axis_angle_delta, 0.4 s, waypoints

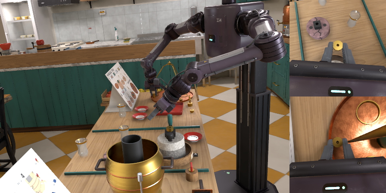R 265 -611 37, -23 -44 -87, -89 46 0, 23. L 592 153 192, 49 -51 -71, -72 -70 0, 22. Base. Camera 1009 1233 651, -33 -90 -30, -92 37 -10

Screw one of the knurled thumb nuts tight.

right position: 0.2 -0.1 0.0; rotation: 0.01 0.00 -1.00 18.3; gripper: 1.4
left position: 0.0 0.0 0.0; gripper: 1.3
base: 0.0 0.0 0.0
